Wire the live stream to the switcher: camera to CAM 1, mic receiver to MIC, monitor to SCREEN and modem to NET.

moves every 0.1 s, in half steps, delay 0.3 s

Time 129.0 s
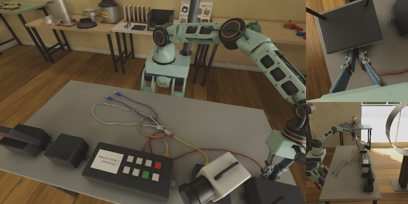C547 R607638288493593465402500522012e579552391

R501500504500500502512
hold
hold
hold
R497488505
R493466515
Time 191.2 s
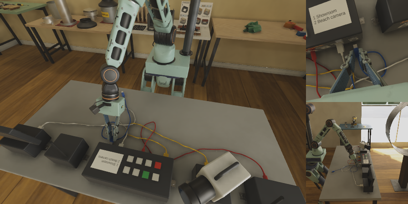C547 R455637328492593463402500522014e495505399

R495500483
R497500480
R494500475
R493500471498500502500
R492500467494500503500
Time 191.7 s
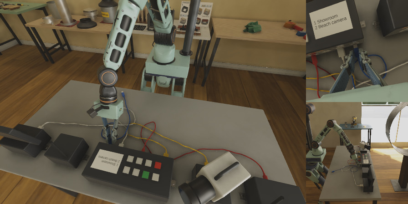C547 R454637324492593464402500522014e496507397

R493500469
hold
hold
R499498492496502501500
R501498504498502500500
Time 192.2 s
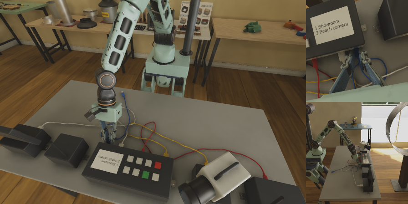C547 R453637322492593464402500521014e497509394

R501498506
R501498506500500500500
hold
hold
hold
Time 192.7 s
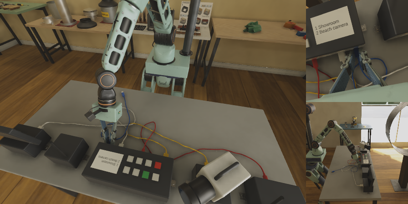C547 R453637322492593464402500522014e496509395

hold
R500498502500500500500
hold
hold
hold
R500500500
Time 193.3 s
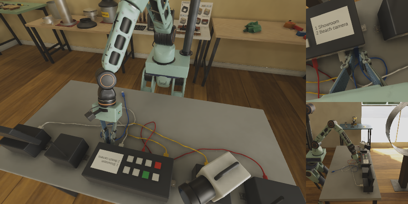C547 R453637322492593464402500522014e496509395

hold
hold
hold
R500500500500500500512
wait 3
R501494504
R503476516
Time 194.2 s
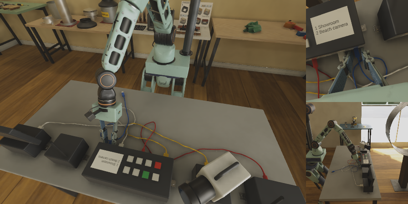C547 R453637322492593464402500522026e496509395

R504460534500508500519
R504460556500532500500
R504470572502554500500
R506482580502566502500
R502492583502574502500
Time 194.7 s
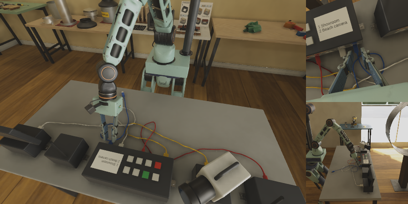C547 R454631327490593464404500527030e498505399

R500498583500576502500
R500500581500574502500
R499500579502574502500
R497500580502576502500e605540472
R497498580502576502500e596548469
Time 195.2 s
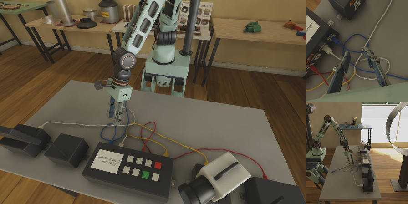C547 R455628346473593475434501575045e520499403

R497498580500574502500e584554469
R497500580500574502500
R497500578502574502500
R496500580502574500500
R496504580502574500500
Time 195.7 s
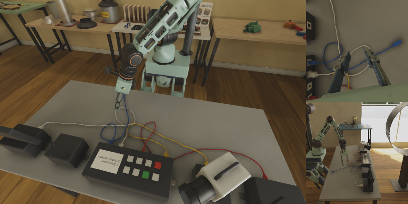C547 R455628370463593500504501600045e544508398

R496510580502574500500
R495516576502572502500
R494522570500566502500
R496528562500558500500
R498530545502538500500
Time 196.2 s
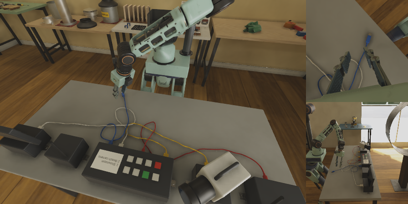C547 R454629392473593525567500574045e551522388

R499526531502520500500e478524477
R499514516500510500500e490514488
hold
R500500500
hold
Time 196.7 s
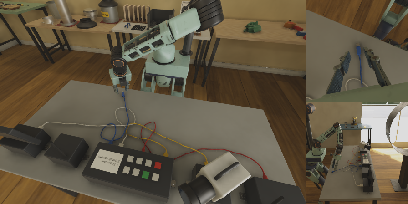C547 R453636405484593534590500543045e543531378

R500504500500502500484
R503514504500512500500
R503526506500520500500
R501530504500514500500
R500526500
R500518500
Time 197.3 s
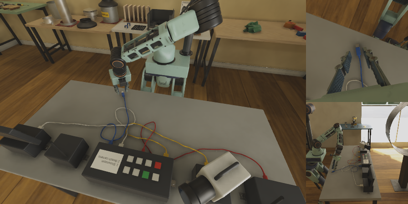C547 R453638405485593534592500539034e542533377

R500514500
R500510500
R500508500
hold
R500502500500500500471
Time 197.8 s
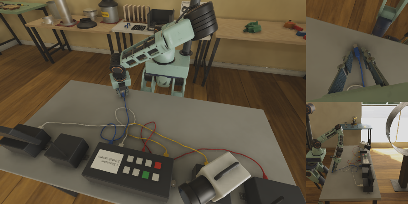C547 R454644406488593535594500533029e539537374

hold
hold
hold
hold
hold
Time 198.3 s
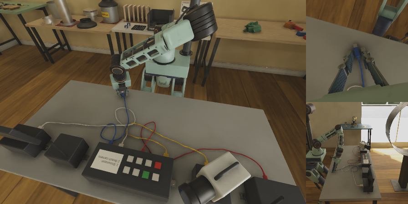C547 R454645406488593535594500533022e539537374

hold
hold
R497476496500494500500
R494450489500482500500
R490440475500460500500
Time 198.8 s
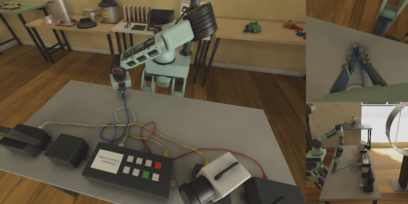C547 R453645406488593535594500533014e539537374

R481444463500438500500e534448543
R475456450502428500500
R470470442502426500500
R463484437500424500500
R462494433498422500500
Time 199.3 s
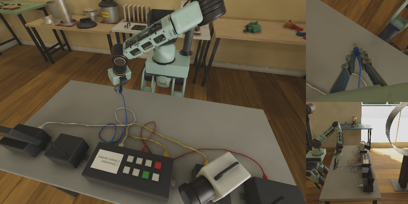C547 R450632399476593528576500564014e544527381

R462498433498422500500
R462500433500422500500
R461502436500422498500
R461504436498424498500
R461506436498426498500
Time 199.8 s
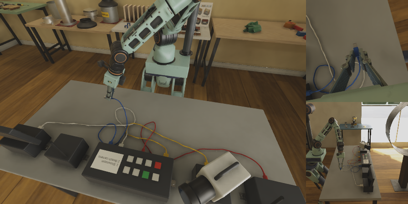C547 R441629382463593506515500599014e536512391

R463508439498428500500e387476542
R464512443498430498500e391490537
R466514447498434498500e391500537
R466518443498432498500
R467522437498428498500
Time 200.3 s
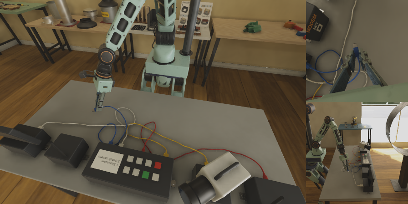C547 R430631365467593481448499586014e508500402

R470524430498428498500
R471522428498434498500
R478518431498452498500
R486512444500476498500
R493508461
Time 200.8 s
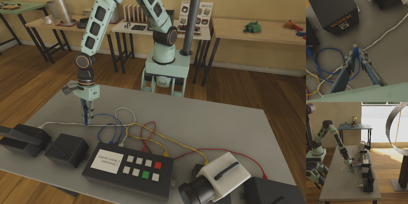C547 R420635348485593465407499537014e481505408

R499504482
hold
hold
hold
R497500494
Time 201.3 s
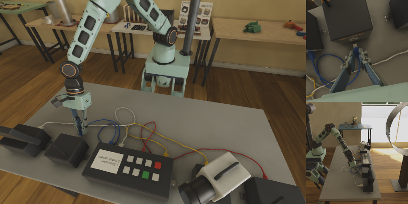C547 R417638337492593464402500521014e473514403

R494500487
R495500485
R497500484
R496500478
R493500473
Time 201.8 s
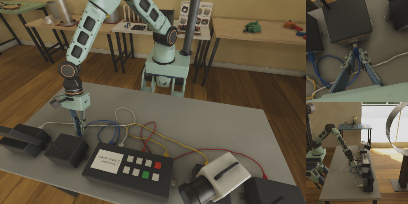C547 R416637336492593463402500521014e473514402

R493498469
R493500469496502501500
R493500469494502503500
hold
R494500479494500503500
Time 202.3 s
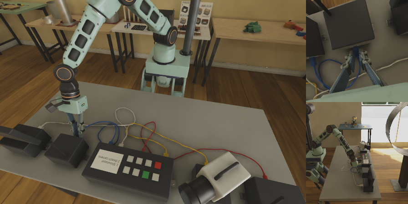C547 R416637331493593465402501521014e473517399

hold
hold
R498500490498502502500
R500500502
R501500504
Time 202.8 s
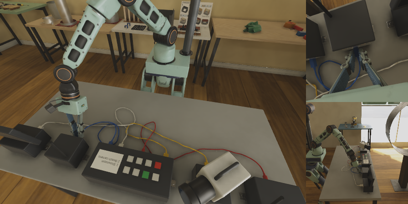C547 R415638331493593464402501521014e473518398

R501498504500500500500
hold
hold
R501498504500500500512
hold
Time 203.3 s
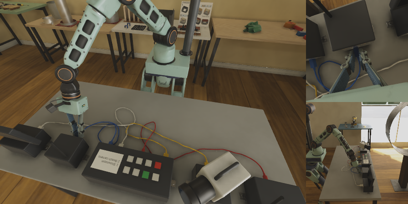C547 R415638331492593464402500522014e473517399

hold
hold
R500498502
R506478509
R515456518500500500520e527470514
